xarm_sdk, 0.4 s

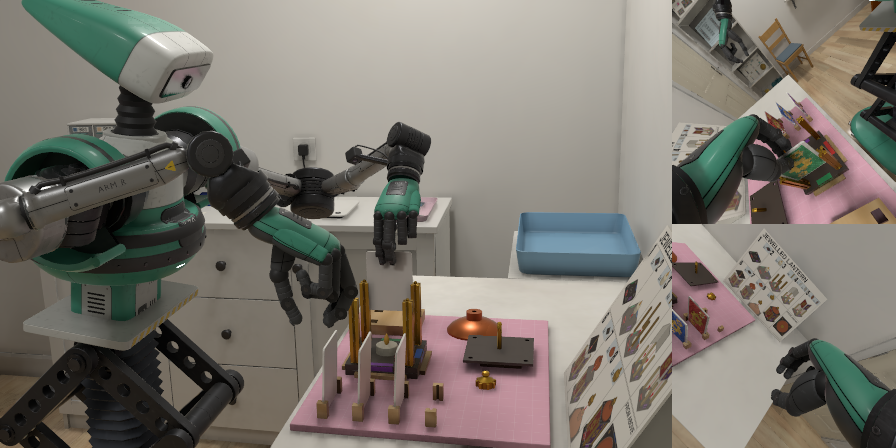R 441 -345 264, 0 0 -100, 97 26 0, 24, tips 15 27 124, 23 66 125, 6 66 125, -10 40 66, -22 39 60. L 439 137 194, -1 -6 -100, 5 100 -6, 0, tips 15 -40 125, 24 -54 125, 7 -53 126, -10 -42 58, -22 -40 53. Base. Camera 700 -1192 585, -25 94 -24, 97 25 -4
right.set_servo_cartesian([440.9, -345.1, 263.6, -179.8, -0.2, 105.0])
right.set_gripper_position(210)
right.move_thumb(15.1, 27.3, 124.3)
right.move_index(23.4, 66.1, 124.9)
right.move_middle(6.0, 65.9, 125.4)
right.move_ring(-10.0, 39.8, 66.5)
right.move_little(-21.5, 39.4, 60.0)
left.set_servo_cartesian([439.0, 136.6, 193.6, -176.3, -0.3, 177.2])
left.set_gripper_position(0)
left.move_thumb(15.0, -39.7, 124.8)
left.move_index(24.2, -54.5, 125.4)
left.move_middle(6.6, -53.4, 125.7)
left.move_ring(-10.2, -41.7, 58.3)
left.move_little(-21.7, -40.4, 53.1)
base.move(0.0, 0.0, 0.0)

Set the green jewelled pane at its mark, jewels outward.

right.set_servo_cartesian([440.8, -345.2, 263.6, -179.8, -0.2, 105.0])
right.set_gripper_position(215)
right.move_thumb(15.1, 27.4, 124.3)
right.move_index(23.9, 66.6, 124.7)
right.move_middle(6.0, 66.1, 125.5)
right.move_ring(-10.0, 39.8, 66.6)
right.move_little(-21.3, 39.4, 60.1)
left.set_servo_cartesian([438.9, 136.7, 176.7, -176.3, -0.2, 177.2])
left.move_thumb(16.0, -45.8, 122.8)
left.move_index(23.1, -52.5, 124.4)
left.move_middle(6.2, -49.6, 123.8)
left.move_ring(-10.3, -41.7, 59.3)
left.move_little(-21.6, -40.4, 53.8)
base.move(-0.2, 0.0, 0.0)
